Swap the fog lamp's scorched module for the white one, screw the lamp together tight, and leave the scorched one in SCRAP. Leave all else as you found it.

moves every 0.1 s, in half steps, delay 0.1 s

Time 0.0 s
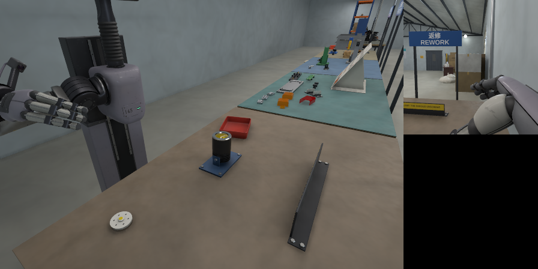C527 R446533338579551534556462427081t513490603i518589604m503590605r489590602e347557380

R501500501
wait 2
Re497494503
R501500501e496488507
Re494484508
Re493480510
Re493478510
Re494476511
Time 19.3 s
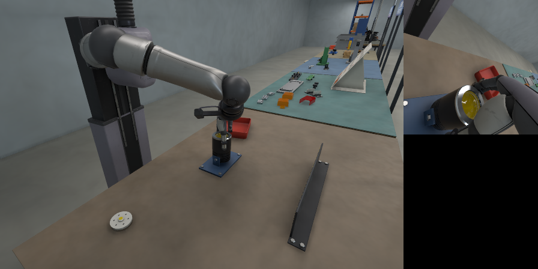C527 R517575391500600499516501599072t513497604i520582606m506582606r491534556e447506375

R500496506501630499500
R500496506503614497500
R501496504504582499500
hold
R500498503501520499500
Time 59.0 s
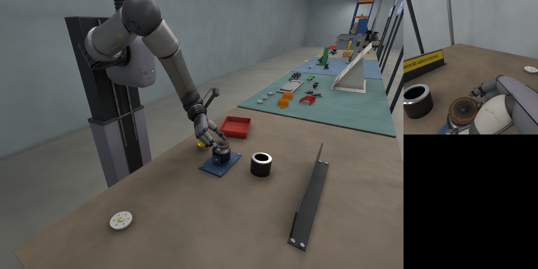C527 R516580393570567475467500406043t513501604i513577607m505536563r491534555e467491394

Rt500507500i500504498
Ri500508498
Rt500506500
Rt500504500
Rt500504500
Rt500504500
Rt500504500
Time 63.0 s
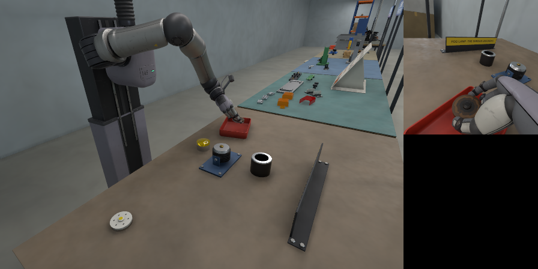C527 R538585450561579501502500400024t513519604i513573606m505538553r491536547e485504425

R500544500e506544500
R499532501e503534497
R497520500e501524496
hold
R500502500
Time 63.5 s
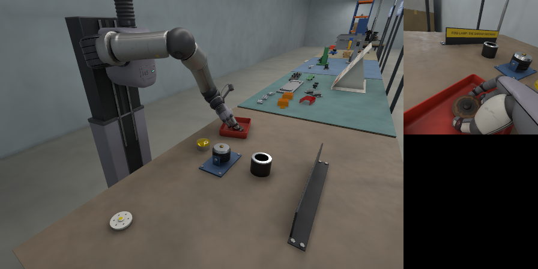C527 R538592450562579501502500400024t513519604i513573606m505538553r491536547e486510424

hold
hold
hold
Rt500507499i500493500
Rt500501500i500499500
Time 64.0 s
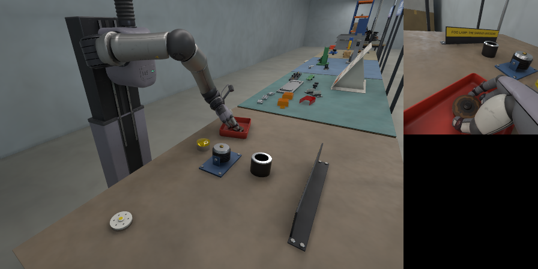C527 R538593450562579501502500400024t513519604i513573606m505538553r491536547e486510424

Rt500499500i500501500
Rt500497500i500502500
Rt500496500i500503501
Rt500487500i500508499m500499502r500499502
Rt500484500i500508499m500500505r500499504
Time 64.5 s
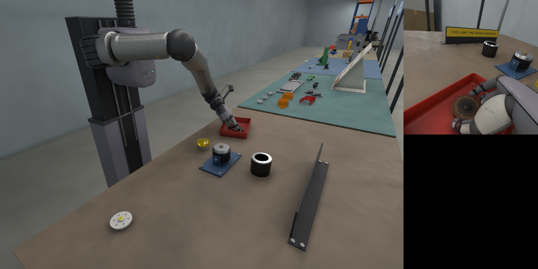C527 R538593450562579501502500400031t513515604i513578607m505538553r491536547e486510424

Rt500487500i500504499m500500505r500499504
Ri500501499m500500505r500499505
Rt500497500i500498500m500499504r500499504
R499490501i500497499m500499504r500500503
R499474501r500500502
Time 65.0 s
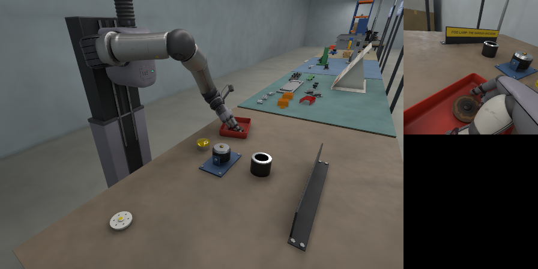C527 R538593450562579501502500400046t513499605i513579607m505537560r492534554e486510424

R496446499
R493418493501502499500
R476412473500502497500
R451426442500504497500
R427452414499504496500
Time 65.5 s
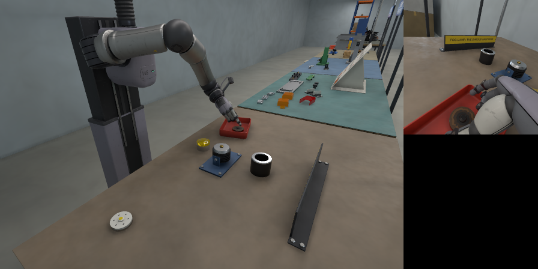C527 R536581448562578501501500400046t513499605i513579605m505536562r491534555e483500418

R412476396500506494500
R405490389500506494500
R402496386500506494500
R402498386499506496500
R401500384499506496500e427478412
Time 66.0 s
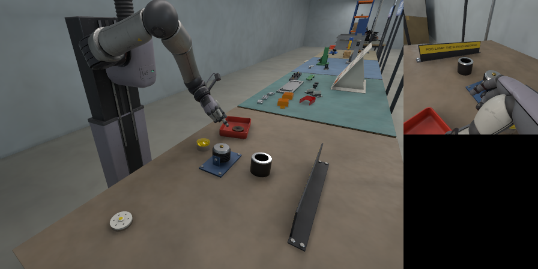C527 R519576427565576499498500400046t513499605i513579605m505536562r491534555e472491401

R401500384499506496500
R402500386499506496500
R401500387499506496500
R413502400500506497500
R440502433
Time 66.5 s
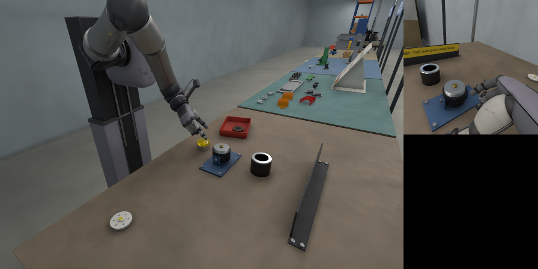C527 R502576406567574496495499400046t513499605i513579605m505536562r491534555e459488388

hold
hold
hold
hold
hold
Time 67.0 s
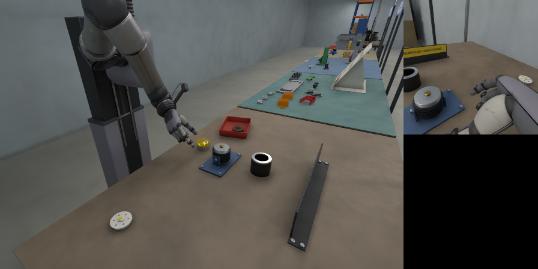C527 R494577397568573495493500400046t513499605i513579605m505536562r491534555e451487383

R489502472499502499500
R478504440500502497500
R464506406499504496500
R454508388
R445510381499504496500
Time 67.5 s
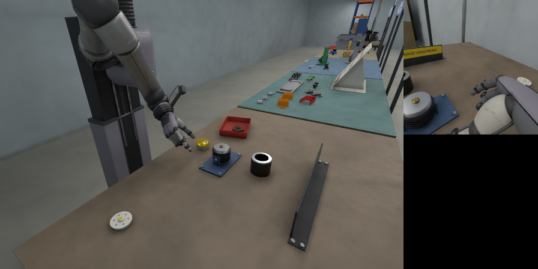C527 R491577387569572494492499400046t513499605i513579605m505536562r491534555e441485379

R436512381499504496500
R425512386499506496500
R416512392500506497500
R408512397500506497500
R402514403499506496500
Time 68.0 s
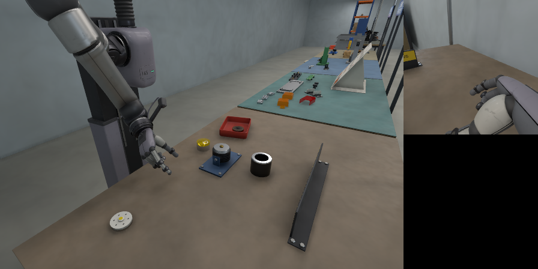C527 R477580364571570492489499401046t513499605i513579605m505536562r491534555e422483376

R395514410499506496500
R391514414499506496500
R386512418500506497500
R389512424500504497500
R402510434500504497500e482506498
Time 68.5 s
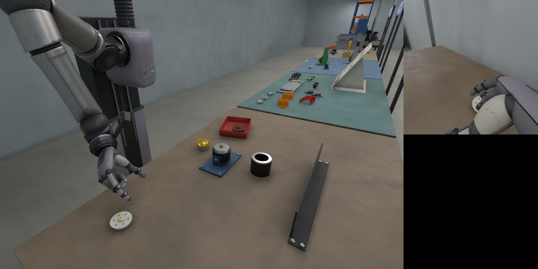C527 R456582345573568489485500401046t513499605i513579605m505536562r491534555e410483376

R420508447500504497500e494508497
R448506467e504506496
R475502483e503504497
hold
hold
